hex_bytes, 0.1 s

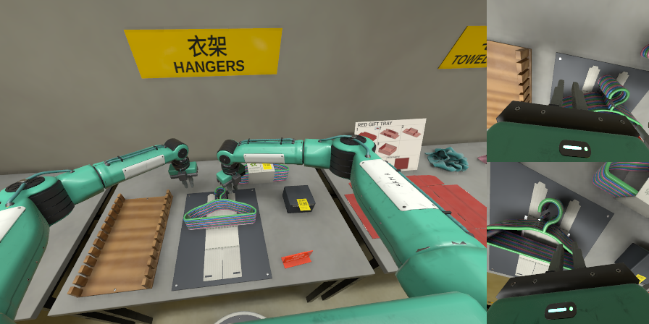R -46 605 477, 2 100 0, 76 -2 65, 17. L -251 629 521, 3 100 -1, 99 -3 13, 17. Base. Camera 744, 0 68 73, 100 0 0

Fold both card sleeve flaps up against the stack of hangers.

83485C8077FE8028E9D8980483987382D8147D0D96800800800
